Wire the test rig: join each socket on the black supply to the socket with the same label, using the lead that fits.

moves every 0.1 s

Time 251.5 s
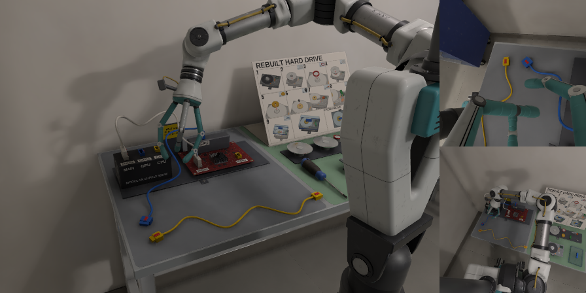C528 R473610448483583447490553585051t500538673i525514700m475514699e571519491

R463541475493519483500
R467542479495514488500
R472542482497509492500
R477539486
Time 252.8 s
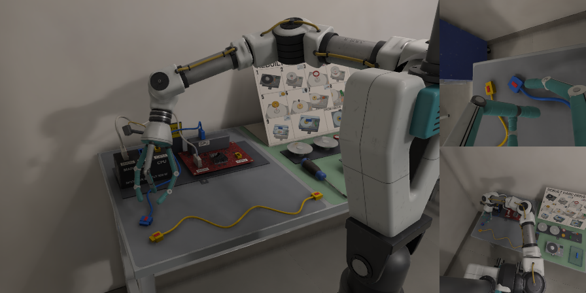C528 R456634437488581443517559579053t500541669i525514700m475514699e551540479

Rt500510489
Rt500506491
Rt500504493
hold
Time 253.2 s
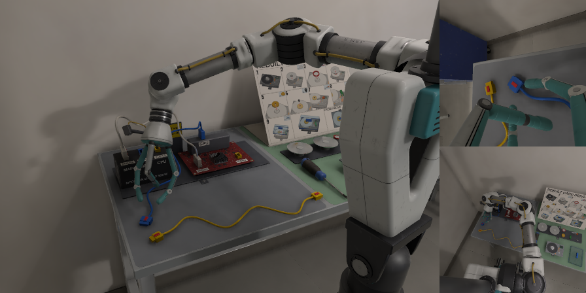C528 R456634438487581443517559579060t500552656i525514700m475514699e551540479

hold
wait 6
R499510489502500499500
R498520481503500499500
R497526476e492518491
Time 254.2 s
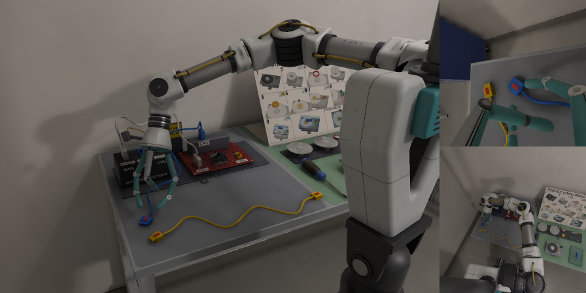C528 R456638434488582444517557580061t500553654i525514700m475514699e549541478

R497523480
R498515487501500500500
R499507493
hold
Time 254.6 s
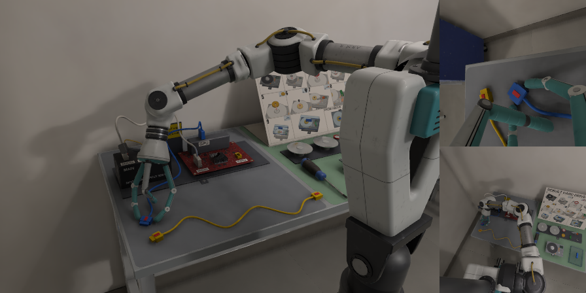C528 R455643430488583445518556581061t500553654i525514700m475514699e548545476

hold
hold
Ri492496500m508495500
hold
Ri492496500m508496500
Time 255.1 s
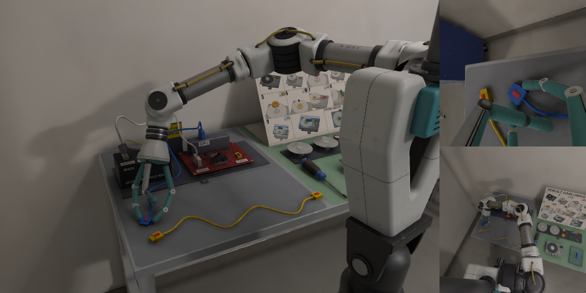C528 R455643430488583445518556581053t500553654i520511700m480511700e548545476

Ri494497500m506497500
Ri491495499m509497499
Ri488495498m512496498
Ri486496496m514497497
